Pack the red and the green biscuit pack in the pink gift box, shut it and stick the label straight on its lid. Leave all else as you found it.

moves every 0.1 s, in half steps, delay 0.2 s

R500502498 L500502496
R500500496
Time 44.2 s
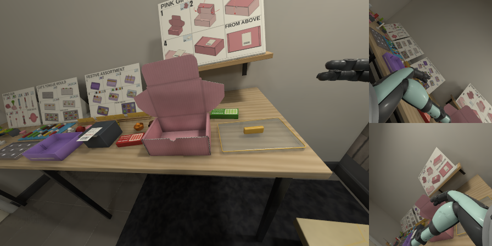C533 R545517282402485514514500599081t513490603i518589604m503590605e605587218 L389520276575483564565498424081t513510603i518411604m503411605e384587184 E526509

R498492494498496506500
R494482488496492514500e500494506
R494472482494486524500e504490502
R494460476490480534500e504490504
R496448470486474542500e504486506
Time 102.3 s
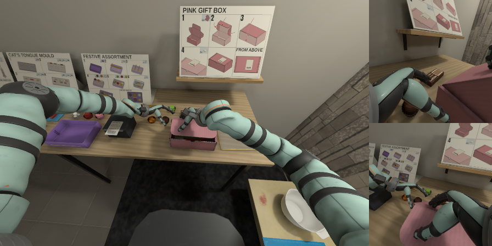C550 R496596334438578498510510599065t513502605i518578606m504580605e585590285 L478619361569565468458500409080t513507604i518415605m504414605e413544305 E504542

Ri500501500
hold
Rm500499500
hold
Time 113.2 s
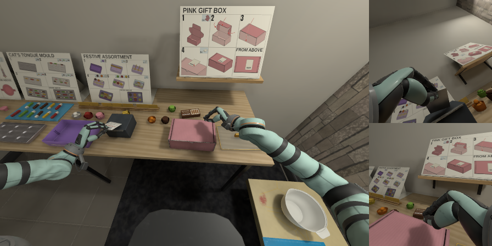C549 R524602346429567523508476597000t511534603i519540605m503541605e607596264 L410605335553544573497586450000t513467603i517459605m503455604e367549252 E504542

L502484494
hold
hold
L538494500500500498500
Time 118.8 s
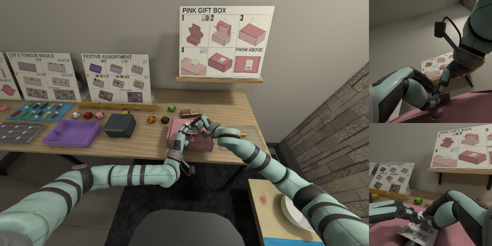C549 R508614347429566525510475596000t511534603i518540605m503540604e592607266 L506612334553535577516585450018t512477604i517447605m503446605e413605280 E504542

Rt500502499
L498502500t502500500
Ri500501500m500502503 L498502496
L498502492
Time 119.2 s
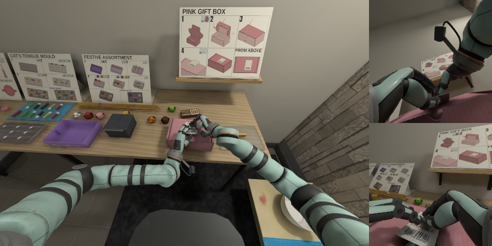C549 R507615348429566525510474596000t511533603i518540605m504538602e591607267 L506612334553535577516585450018t511477605i517447605m503446605e413605281 E504542

L497502488
L497500486t502499500
L495500484t503499499
L495500482e494498498
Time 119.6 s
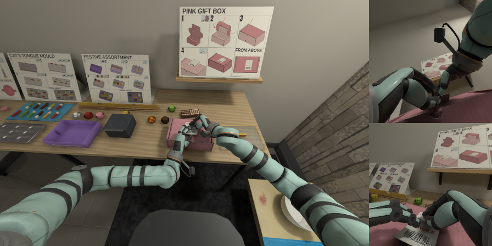C549 R507615348429566525510475596000t511532603i518539604m504538601e591607267 L505612333553535577516585450019t511478605i517447605m503446605e413605279 E504542

Rt500503499 L495500486t502499500
L498500492t500498500
L498502494t499498500
L498504492
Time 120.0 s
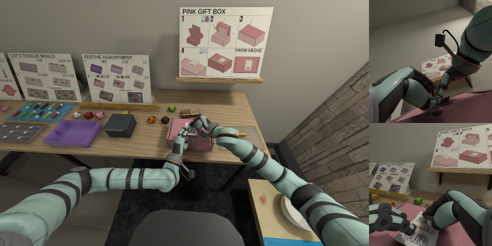C549 R507615348429566525510474596000t511533603i518539604m504539601e591607267 L505612330553535577516585450017t514477604i517447605m503446605e412606279 E504542

L498504490
L498502490
L498502492
L498502494
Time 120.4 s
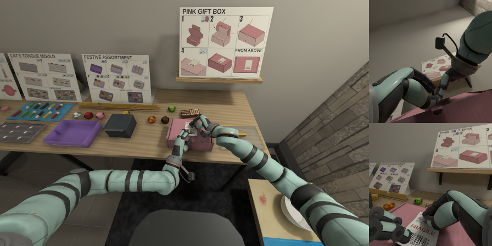C549 R507615348429566525510475596000t511533603i518539604m504538601e591607267 L505612328553535577516585450016t513475604i517447605m503446605e412607278 E504542

hold
hold
hold
Rm499503504
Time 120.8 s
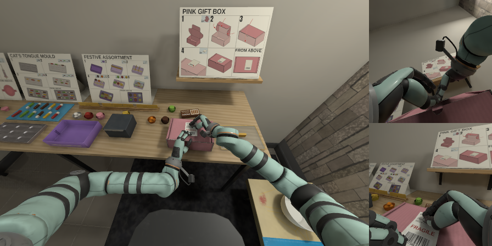C549 R507615348429566525510475596000t511533603i518539604m504538601e591607267 L505612327553535577516585450016t513475604i517447605m503446605e412607277 E504542

hold
L498504504
hold
L500504502
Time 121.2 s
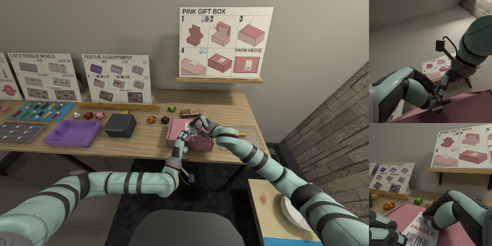C549 R507615348429566525510475596000t511533603i518539605m504538601e591607267 L505612327553535577516585450016t513475604i517447605m503446605e412607277 E504542

hold
hold
R500518498 L493502488
R502510496 L487504475t500498500i500502500m500502500
R504504494 L484512465t500497499i500503499m500501499
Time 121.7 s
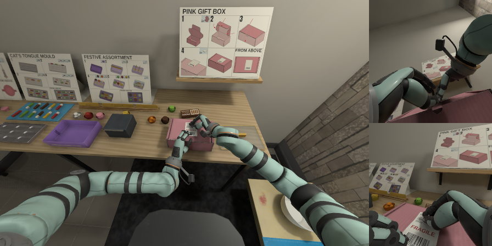C549 R507615348429566525510475596000t511533603i518539605m504538601e591607267 L505612327553535577516585450016t513475604i517447605m503446605e411607276 E504542

R504498496496500500500 L484520463498502502500t500499500i500501500m500502500
R500494504486502503500 L487530471490508508500t500498500i500502500
R497492512476502505500m500501501 L491538480485514515500t500493499i500505499m500502500
R495498512472500505500t501502500 L494536492481518519500t500500501i500499500m501500500
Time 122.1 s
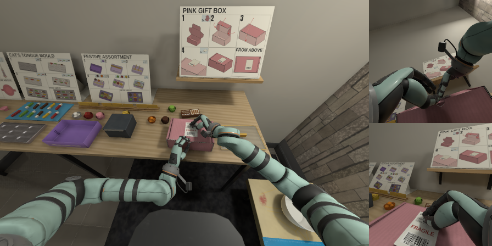C549 R508614347429567523510478597000t511533603i518540605m503540604e592605267 L502615318554538575514584448012t513473604i517449605m503448605e407608271 E504542

R496504510474500503500 L496530502479518519500i500498500e478454541
R498510506482502501500i500501500m500499499 L500522510483514515500
R500514500490500500500 L503516516491508510500t500502500
R500512490 L500508510496504504500
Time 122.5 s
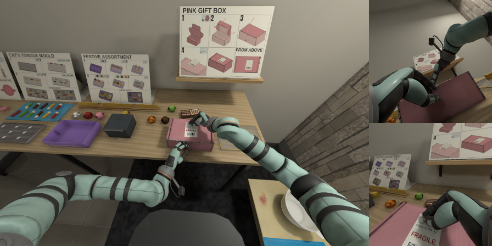C549 R507614349428568510512498599000t511533603i518540605m503541605e591601273 L501623317557556560495576435011t513472605i517449605m504448605e403600277 E504542

R497510482500500500500t501503499m500500501 Lm499500500
R497510478 L500502500
R495510476
R495510474
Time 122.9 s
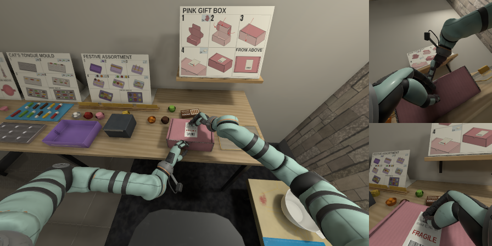C549 R507614347427568509511499599000t511533603i518539604m503540604e592601272 L501624319557558558492574434012t513473604i517448605m504449605e402598279 E504542

R495510472
R495510470e505506488 Lm500499501
R494510468t501502499
R494510466
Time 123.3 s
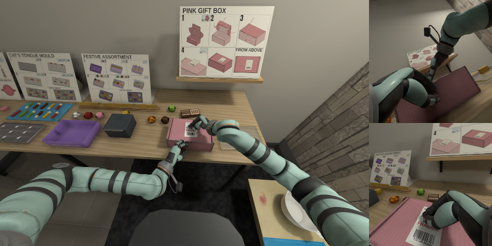C549 R506614342427568509512499599000t511533603i518539604m503540604e593603270 L501624319557558558492574434012t513473604i517448605m503449605e402599279 E504542

R492510464
R492510462 Lm500498500
R492510462
R495510476
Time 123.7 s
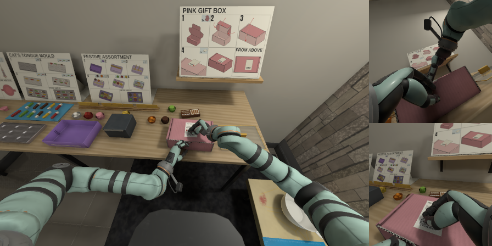C549 R505615335427568509512499599000t511533603i518539604m503540604e593606266 L501624319557558558492574434012t513473604i517448605m503449605e402599279 E504542

Lm500498501
Lm500498501
hold
R500504496m500502501 L500502498t500503500i500497500m500494501
R504490496t500491503i502513504m500512504 L489496487t500508500i500491500m500487500
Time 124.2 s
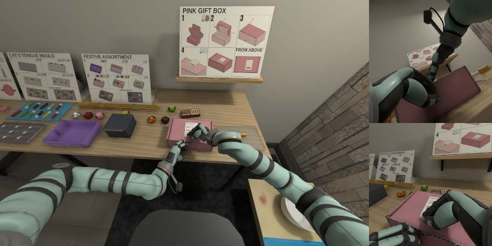C549 R505615332427568509511500599000t511533603i518539604m504539604e594607264 L501624319557558558492574434012t513473604i517448605m504449605e402599279 E504542

R508474498t500470503i502534504m499529505 L477490473t500514500i500486500m500482500
R516462497t501460500i501547500m500544501 L465488474t500517500i500483500m500482499
R524460497t501465497i500535498m500534499 L453484484t500518500i500482500m500485500
R534462496i498522495 L444484499t500519500i500483500m500485500
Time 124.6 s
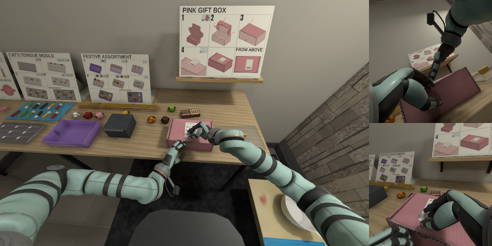C549 R508608331427568509512500599060t511502606i520576608m503574609e595605265 L495621314557558558492574433045t513488605i518432605m503429605e397597275 E504542

R542464498t501491498m500510497 L438484511t500517499i500484499m500485500
R552466497 L435482521500500500500t500514498i500488499m500488500
R560468499i500501500 L431482529i500492499
R564472497 L428484536
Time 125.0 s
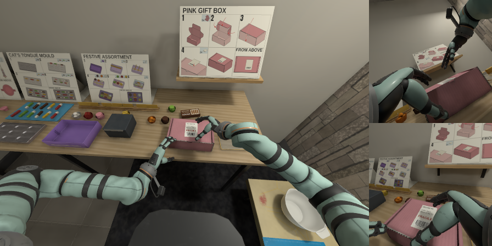C549 R516601331427568509511500599081t512489603i518589604m503588606e604598265 L482617316557558558492574433080t513506604i518414605m503413605e386586272 E504542

R570474497t500501500i500499500 L432484535
R576476498 L459490522
R574480498 L486498507
R548490498
